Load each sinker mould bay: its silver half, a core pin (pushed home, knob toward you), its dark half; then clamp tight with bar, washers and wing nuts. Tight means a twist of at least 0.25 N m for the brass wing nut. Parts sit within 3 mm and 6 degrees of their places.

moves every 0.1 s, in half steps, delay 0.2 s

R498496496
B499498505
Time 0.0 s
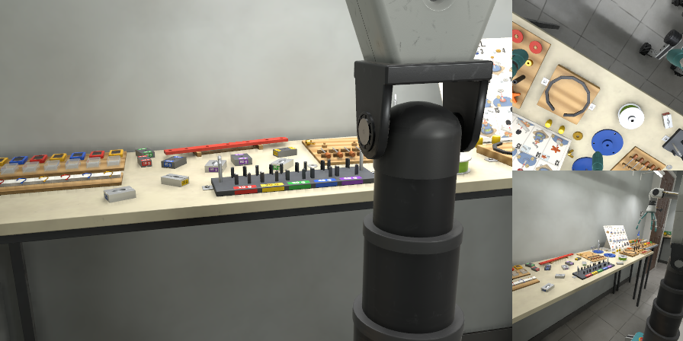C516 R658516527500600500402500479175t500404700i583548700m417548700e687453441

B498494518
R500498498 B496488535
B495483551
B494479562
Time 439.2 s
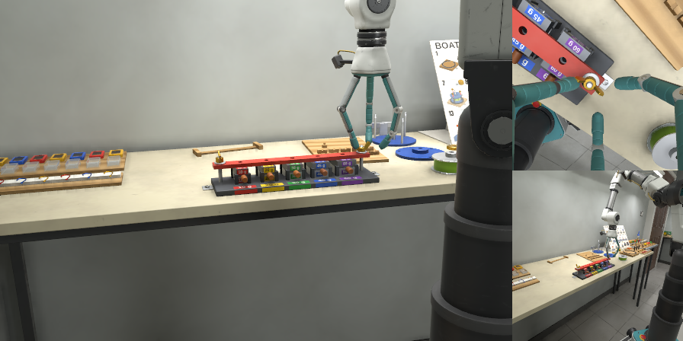C516 R557568538500600499598500519048t500468700i526515699m474515700e580409549

Rt500499500
Rt500500499
Rt500501500
hold
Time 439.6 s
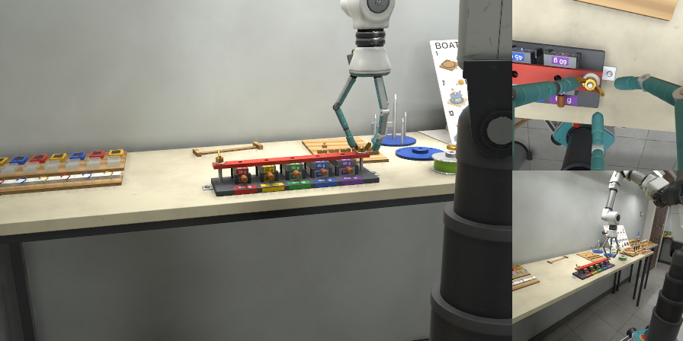C516 R556567536500600500596500474049t500468700i526515699m474515700e579409549

hold
R499498493500544500500e514508507
R495500488500584500500e515512508
R491500487500618500500e505510506
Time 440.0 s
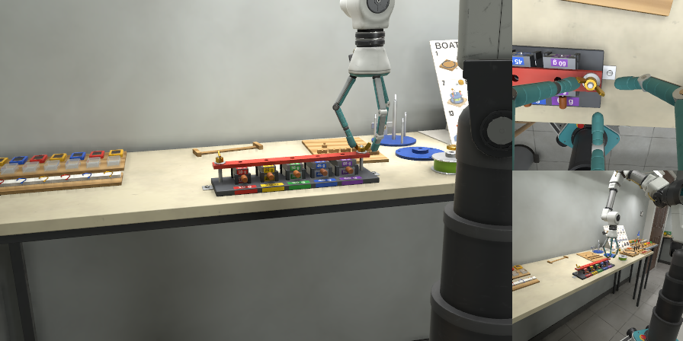C516 R556567536500600500596500472048t500469700i526515699m474515700e579409549

R491500489502630499500e493506504
R491498492502634499500e498508504
R492498494502634499500e520514511
R492498497502634499500e523516512
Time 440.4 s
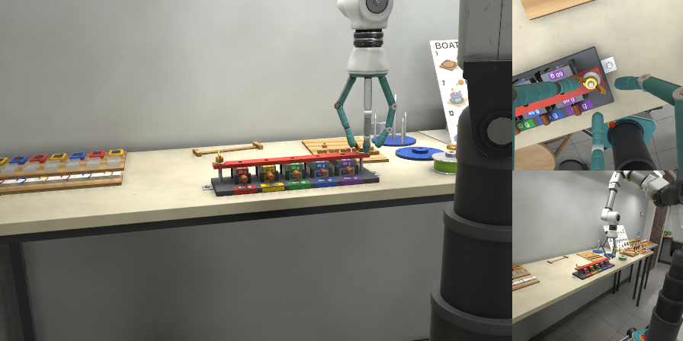C516 R554568535500600499565500424048t500469700i526515699m474515700e578410549

R495500497500628500500e516514510
R499500498500596500500t500501500
hold
hold
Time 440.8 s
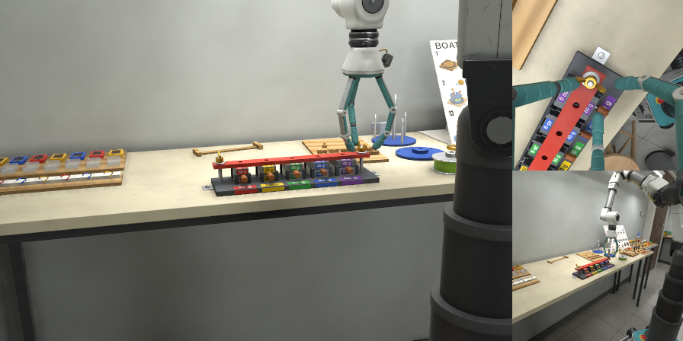C516 R551568535499600500503500400048t500469700i526515699m474515700e580411550

R510498494500512497500
Rt500502499
hold
hold
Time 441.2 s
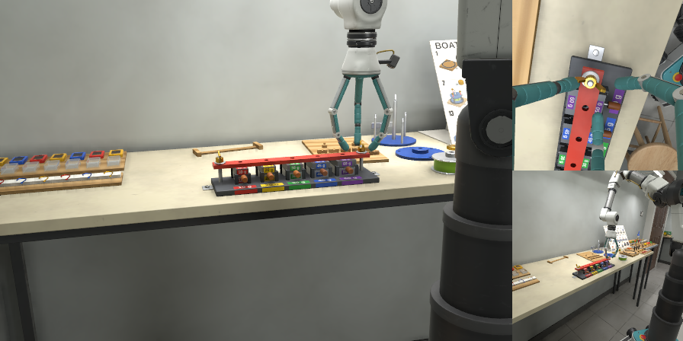C516 R551567535499600500487500401048t500469700i526515699m474515700e580411550

R510498494500518500500t500502500
R510498494500536500500
R508498493499562498500
R506500495500580497500e492502499
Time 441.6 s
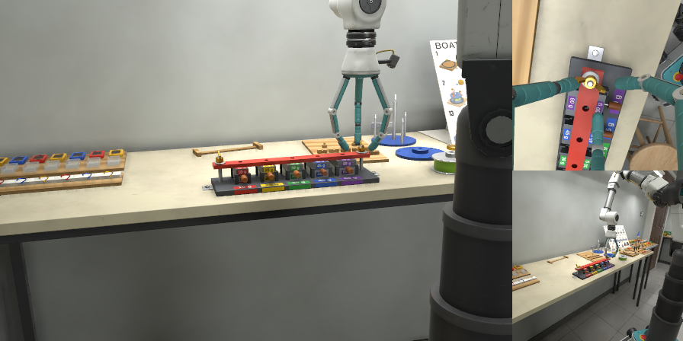C516 R551568535499600500483500401048t500469699i526515699m474515700e580411550

R505500493500594497500e486500499
R505500493500594497500t500503499e479498497
R508498491499572498500e489500499
R511498488499546498500t500504499e496502501
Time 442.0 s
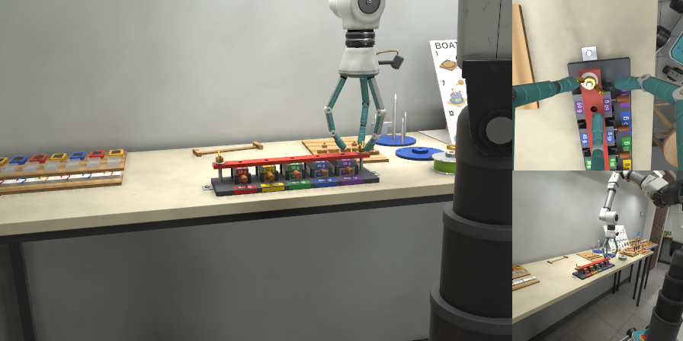C516 R550568536499600500447500415049t500468700i526515699m474515700e577410549

hold
Rt500505500
hold
hold
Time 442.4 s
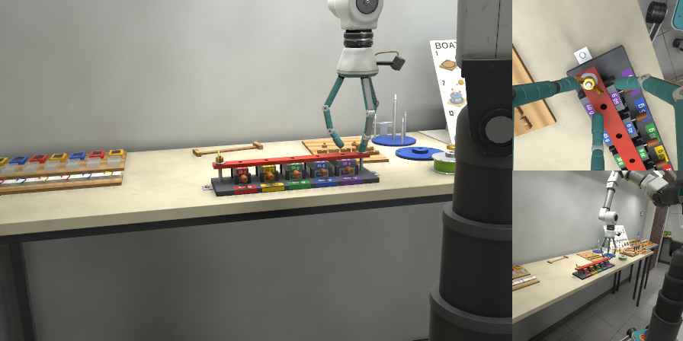C516 R549568537499600500428500430049t500468699i526515699m474515700e575410549

Rt500505499
hold
R508500488
R505500490
R500498494
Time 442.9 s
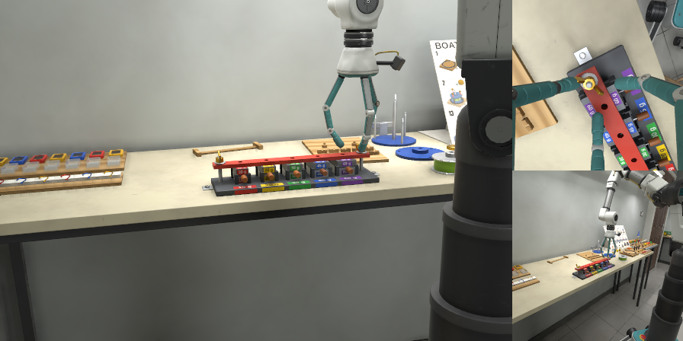C516 R549567537499600501428500431048t500469700i526515699m474515700e575409548

R497496497t500505498
R497490497
R499480496t500504499
R502468496t500501500
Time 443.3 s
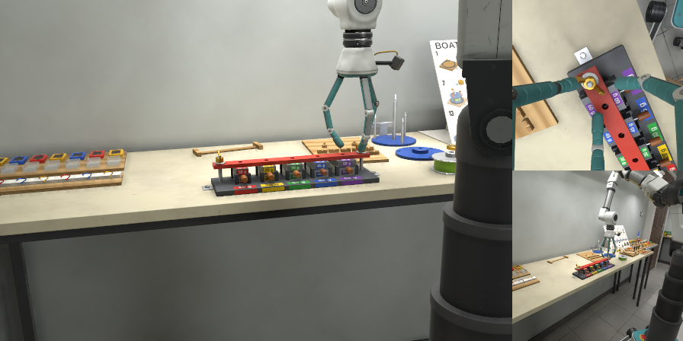C516 R549567537500600500427500432046t500472699i526515699m474515700e577410549

R499462496500498500500t500498501
R490468495500482500500t500496501
R479480494500462500500
R464492492500436500500
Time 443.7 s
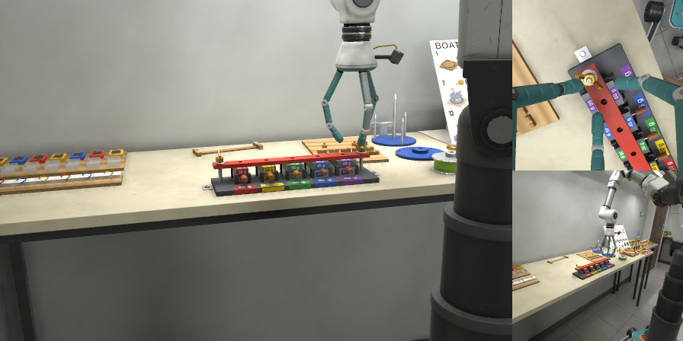C516 R549563537500600500427500432046t500473699i526515699m474515700e582407548

R452496491500416500500
R446498489500402500500t500499500
R443498489501394502500
R440498488501390502500
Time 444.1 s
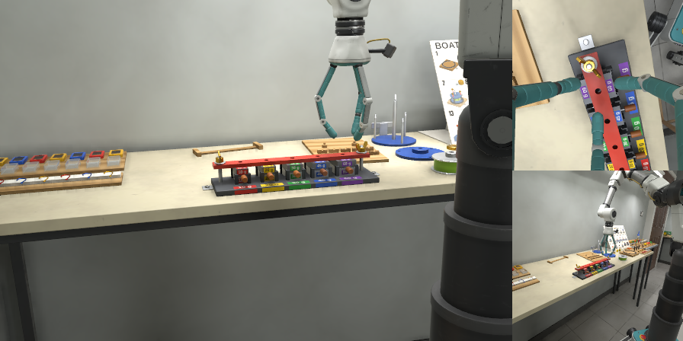C516 R543562536500600500453500412047t500470699i526515699m474515700e583411550

R438498490501390502500
R439498487500390500500
R439498487500390500500
R439498487500390500500
